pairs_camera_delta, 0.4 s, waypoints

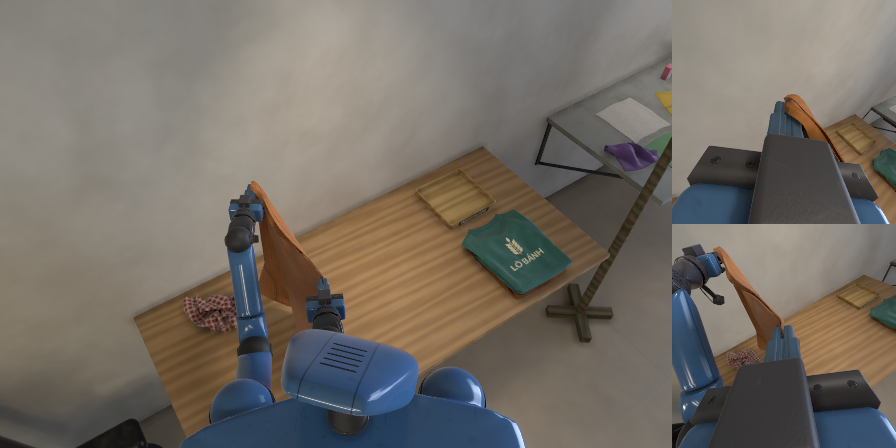R -34 163 1524, -8 -51 86, 100 -9 4, 3. L -260 -105 1759, 5 -67 74, 100 1 -6, 2. Base. Camera 2741, -3 -64 -77

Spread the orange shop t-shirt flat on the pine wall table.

R: position x=+0 y=+0 z=+0 rotation rx=+0.1 ry=+0.0 rz=+0.1 grip=-2 | L: position x=+0 y=+0 z=+0 rotation rx=+0.0 ry=+0.1 rz=+0.0 grip=-2 | base forward=+0 left=+0 turn_left=+0.0
